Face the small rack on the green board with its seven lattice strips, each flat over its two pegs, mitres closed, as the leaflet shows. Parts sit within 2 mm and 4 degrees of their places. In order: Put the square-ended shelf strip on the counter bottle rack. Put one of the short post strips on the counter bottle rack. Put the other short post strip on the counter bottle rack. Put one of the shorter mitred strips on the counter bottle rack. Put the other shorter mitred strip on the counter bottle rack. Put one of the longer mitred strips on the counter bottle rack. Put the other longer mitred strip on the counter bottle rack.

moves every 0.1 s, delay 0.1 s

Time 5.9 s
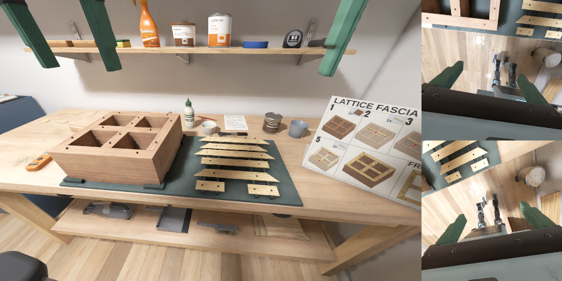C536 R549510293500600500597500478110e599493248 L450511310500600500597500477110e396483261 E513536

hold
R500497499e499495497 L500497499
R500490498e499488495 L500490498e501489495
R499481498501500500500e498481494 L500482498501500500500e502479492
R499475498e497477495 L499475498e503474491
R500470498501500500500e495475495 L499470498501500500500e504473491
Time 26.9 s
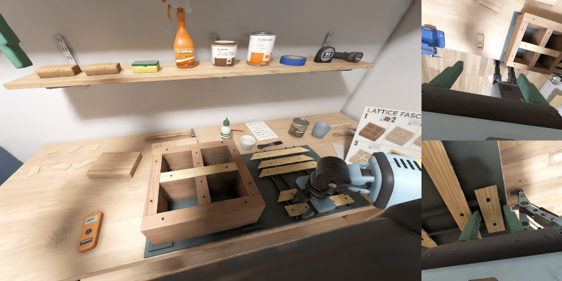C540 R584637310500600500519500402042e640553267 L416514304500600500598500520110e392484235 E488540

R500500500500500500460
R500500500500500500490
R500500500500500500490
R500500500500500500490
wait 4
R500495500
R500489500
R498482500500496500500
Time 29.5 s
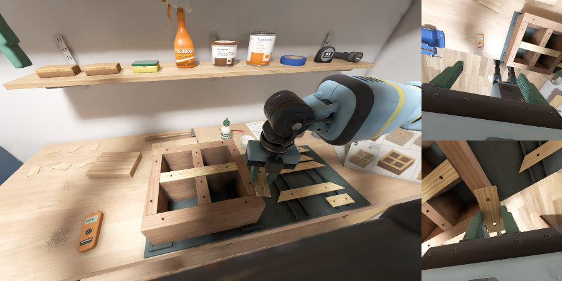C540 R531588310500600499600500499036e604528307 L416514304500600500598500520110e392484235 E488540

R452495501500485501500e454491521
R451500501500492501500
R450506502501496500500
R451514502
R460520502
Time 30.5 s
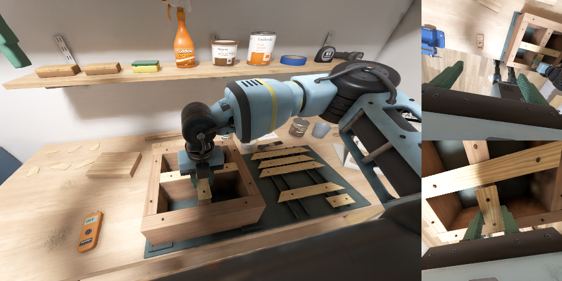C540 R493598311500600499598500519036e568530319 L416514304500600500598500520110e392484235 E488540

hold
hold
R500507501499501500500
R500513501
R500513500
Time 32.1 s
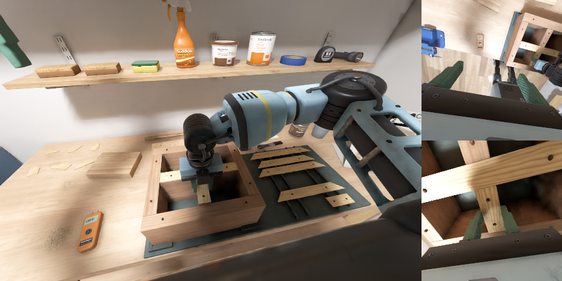C540 R493604312500600498598501518036e568534320 L416514304500600500598500520110e392484235 E488540

hold
hold
hold
R500497500
R500492500
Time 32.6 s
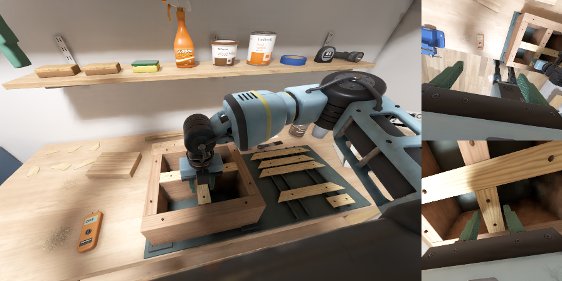C540 R493604312500600498598501518047e568534320 L416514304500600500598500520110e392484235 E488540

R503484500
R509476501
R520475501500503500500
R533479501500508500500e534486490
R544485501500512500500
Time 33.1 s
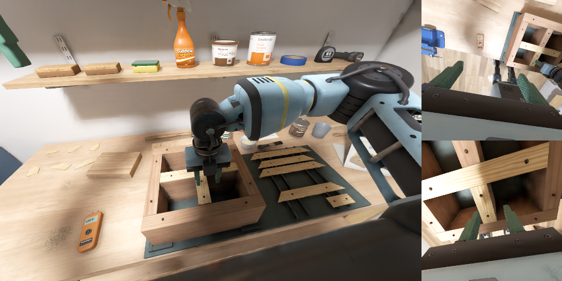C540 R501593313499600499599501513047e578528317 L416514304500600500598500520110e392484235 E488540

R550491502500514500500
R553498502499516499500
R553501503499517499500
R553503503500517500500e551506473
R553504502500518500500
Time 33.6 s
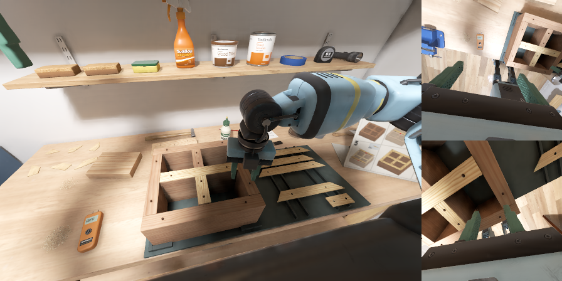C540 R530592314499600499599501483047e606530306 L416514304500600500598500520110e392484235 E488540

R551506502500518499500
R550507503500518499500
R549508503500519500500
R549509503500519500500
R549510503500518499500
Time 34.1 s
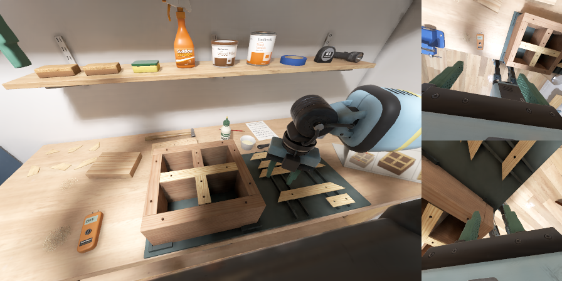C540 R555595315498600499588501453047e626537290 L416514304500600500598500520110e392484235 E488540

R548510502500518499500
R548511503500518499500
R548512503500518499500
R548513503500518499500
R549514504501518500500
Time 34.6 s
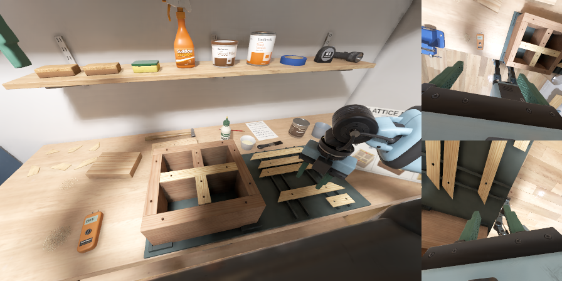C540 R584602317499600499565500424047e641549265 L416514304500600500598500520110e392484235 E488540

R549516504501518500500
R549519503500518499500
R548523503500518499500e504513474 Le500500501
R547525503500517500500
R544526503501515500500
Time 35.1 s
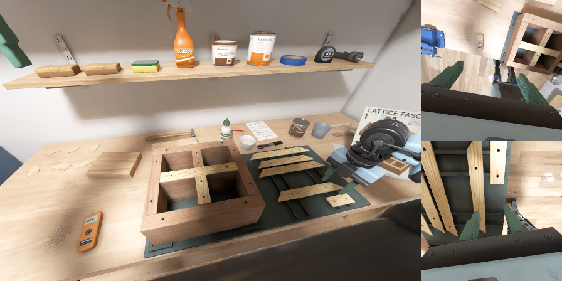C540 R608612318499600500538500408047e644554251 L416514304500600500598500520110e392484235 E488540

R541529501500514499500
R533529502500511499500
R525527502500507499500
R516523501
R507517500
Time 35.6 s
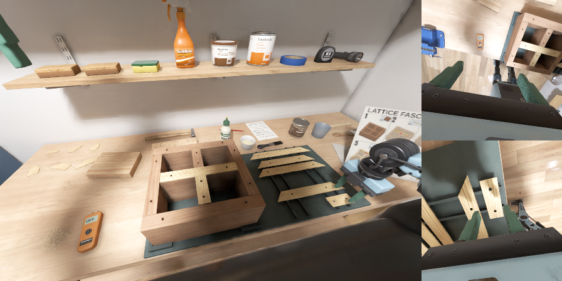C540 R627628318500600499519499402047e645556246 L416514304500600500598500520110e392484235 E488540

R502510500
hold
hold
hold
R500503499
R500506499e501503498
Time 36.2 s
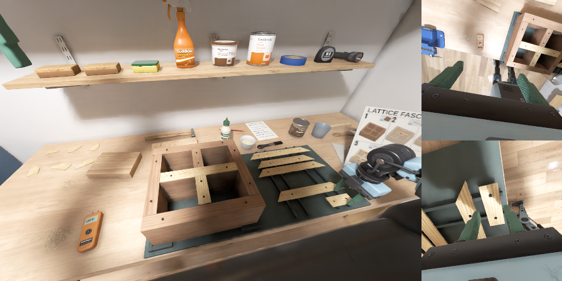C540 R628631318500600500520500402047e645556246 L416514304500600500598500520110e392484235 E488540

R500510498500501500500e500504499
R500511498
R500511499
R500507500
R500504500
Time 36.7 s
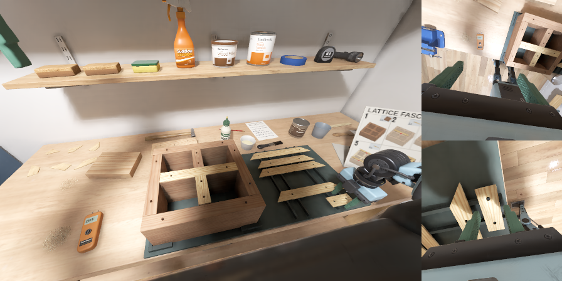C540 R628636318500600500519500402047e645557247 L416514304500600500598500520110e392484235 E488540

hold
hold
R500500500500500501460
R500500500500500501460
R500500500500500500460
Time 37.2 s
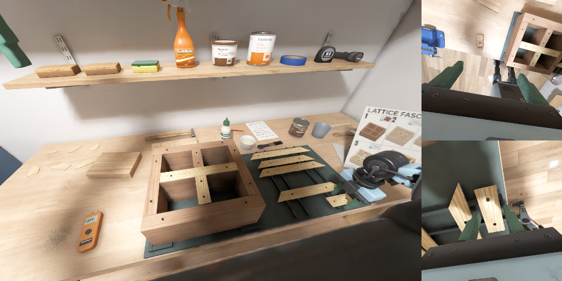C540 R628636318500600500519500402047e645557247 L416514304500600500598500520110e392484235 E488540

hold
hold
R500500500500500500460
R500500500500500500490
R500500500500500500490
R500500500500500500490
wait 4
R500494500
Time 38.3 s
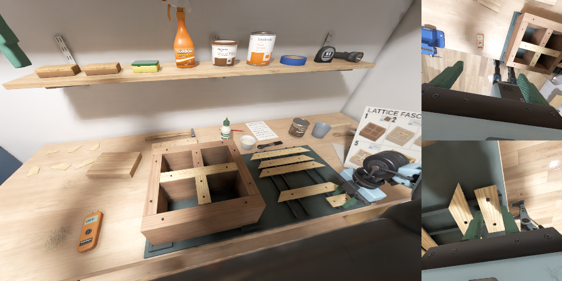C540 R628636318500600500519500402036e645557247 L416514304500600500598500520110e392484235 E488540

R499488501
R494479502
R487471502500499500500
R475467504500495500500
R465468506500490500500
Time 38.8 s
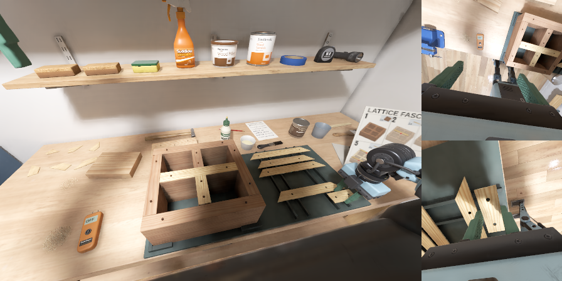C540 R624626319500600500520500402036e645556246 L416514304500600500598500520110e392484235 E488540

R457471508499486500500
R453474509499484500500
R451477510500484500500
R450479509500484501500
R449480509500483501500
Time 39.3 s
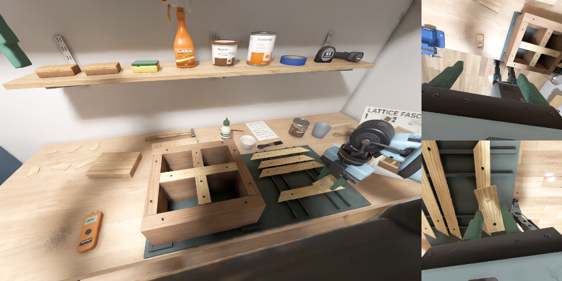C540 R599611323500600500546500411036e642551262 L416514304500600500598500520110e392484235 E488540

R449482509500482500500e485482541
R449483510500481500500
R449483511500481500500
R448485510499481500500
R449486510500481501500
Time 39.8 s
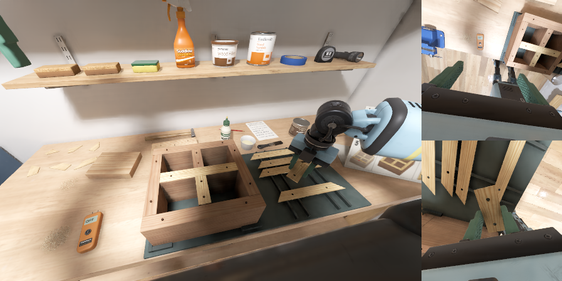C540 R574602328500600500571500430036e634542280 L416514304500600500598500520110e392484235 E488540

R449486510500481501500e467481537
R448487510500481501500e462481536
R448487511500481500500
R448488511500481500500
R447489510500482500500
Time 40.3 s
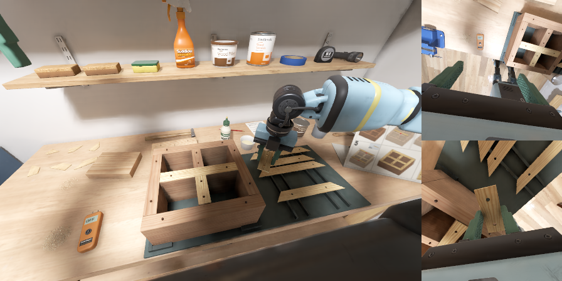C540 R545595334500600499591500459036e614533301 L416514304500600500598500520110e392484235 E488540

R447489511500482501500e454490525
R447490511500482501500e453490521
R447490511501483500500
R446492511501484500500
R447495511500484500500
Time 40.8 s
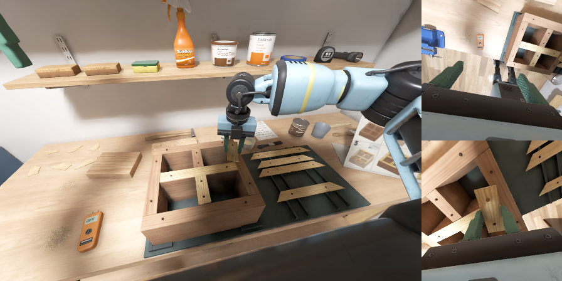C540 R513589341500600499600500495036e582528316 L416514304500600500598500520110e392484235 E488540

R449501511500485501500
R452509510501487501500
R462517508501491500500
R474521505501496500500e472509503
R486519503
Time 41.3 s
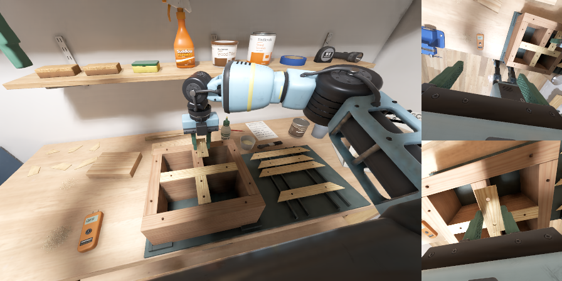C540 R489593345501600498598500518036e559533320 L416514304500600500598500520110e392484235 E488540

R495514502
R499507501
hold
hold
hold
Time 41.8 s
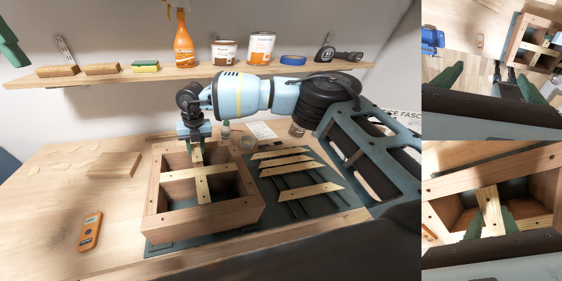C540 R486598346500600499598500518036e558534320 L416514304500600500598500520110e392484235 E488540

R502508499499499500500
R503515498
R502515499
R500509500
R500506499
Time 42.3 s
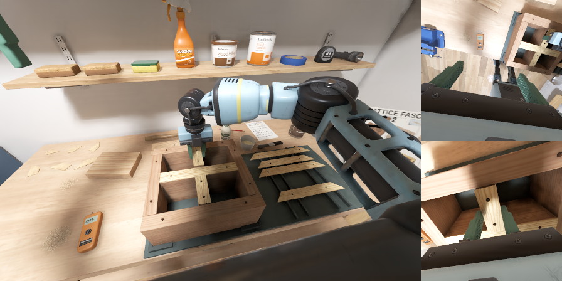C540 R487603345500600498598500519036e558537320 L416514304500600500598500520110e392484235 E488540

R500505499
R500503501
hold
R500501500
R500501498
hold
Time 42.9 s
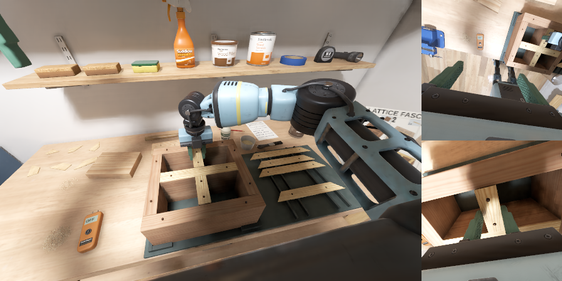C540 R487604345500600498598500519036e558538321 L416514304500600500598500520110e392484235 E488540

hold
hold
R500501499499500500511
hold
R500501500500500500500
hold
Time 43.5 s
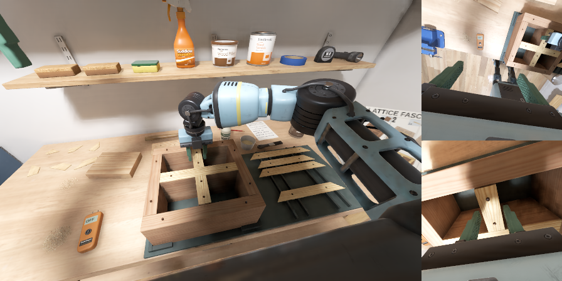C540 R487605345500600498598500519047e558538321 L416514304500600500598500520110e392484235 E488540

R500497500
R500492500
R504485499500501500500
R510478498500503500500
R519476497500507500500
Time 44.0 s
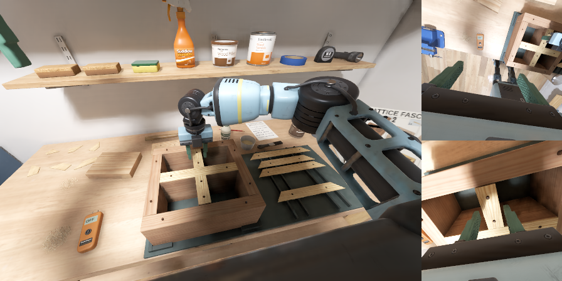C540 R488600344500600498598500518047e561535320 L416514304500600500598500520110e392484235 E488540

R531478495500511500500
R541484493500515500500e541486493
R546490492499518500500e546488490
R547496491499519500500
R546501491500519500500
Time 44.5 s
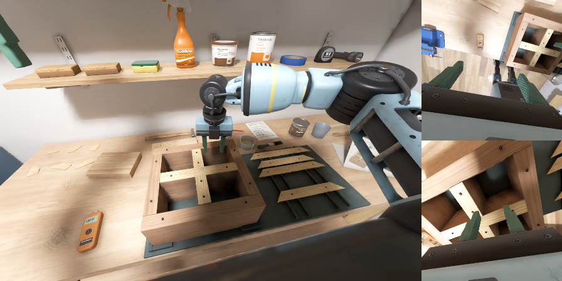C540 R507591342499600498600501492047e582529316 L416514304500600500598500520110e392484235 E488540

R545504492500519499500
R543506492499519499500
R542508492499519500500
R541509493500519500500
R540510493500518499500e534505480
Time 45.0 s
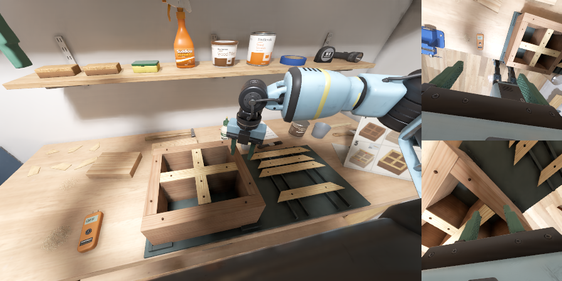C540 R531594337499600499590501457047e605532308 L416514304500600500598500520110e392484235 E488540

R539511493500518499500e532505479
R539512493500519500500e532508477
R539514493500519500500
R539514493500519500500
R540517493499519499500
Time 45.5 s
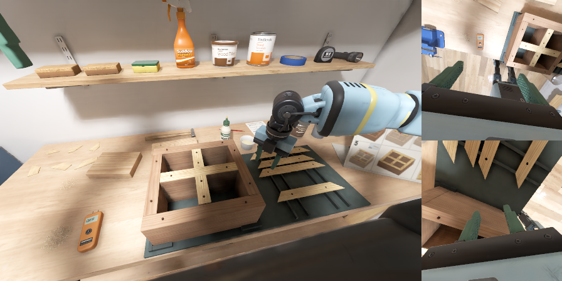C540 R553601333499600500570501428047e622537295 L416514304500600500598500520110e392484235 E488540

R540518493500518499500
R539519493500518500500
R540521493500519500500
R542524493500519499500
R540526493500518499500
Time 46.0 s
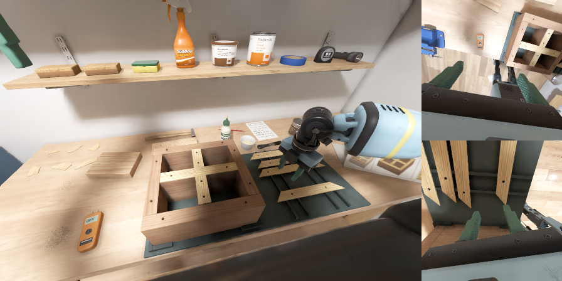C540 R575611330499600500540500408047e635546279 L416514304500600500598500520110e392484235 E488540

R537528493500516500500
R532528494500512500500
R526528496500506500500
R517525497500502500500
R508518499
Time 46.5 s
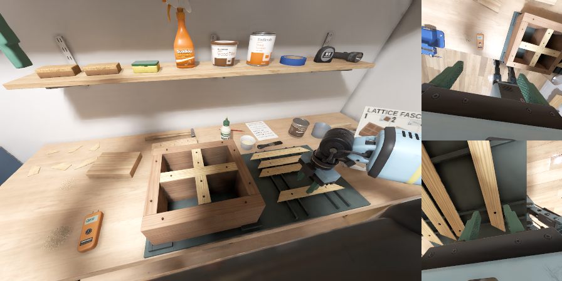C540 R592625327500600500520500402047e639550269 L416514304500600500598500520110e392484235 E488540

R503510500
hold
hold
hold
hold
hold
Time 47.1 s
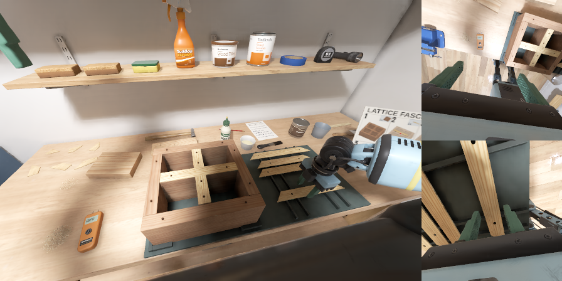C540 R594630326500600500520500402047e640551269 L416514304500600500598500520110e392484235 E488540

R499500500
hold
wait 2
R499503501
R499506502
R500510502500501500500
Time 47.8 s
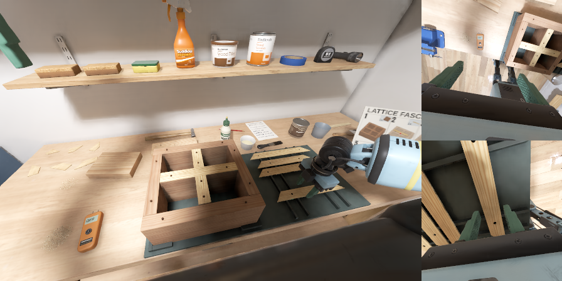C540 R594632326500600500520500402047e639551270 L416514304500600500598500520110e392484235 E488540

R500512501
R500511500
R499507500
R499504500
hold
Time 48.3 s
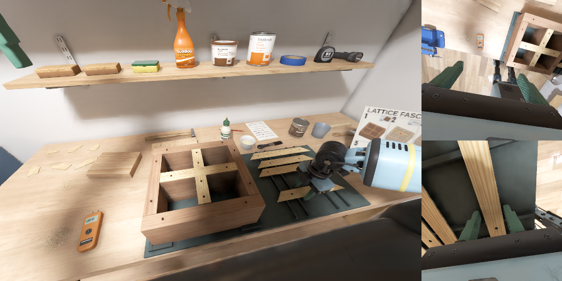C540 R593636327500600500519500402047e638552272 L416514304500600500598500520110e392484235 E488540

hold
R500500500500500500460
R500500500500500500460
R500500500500500500460
R500500500500500500490
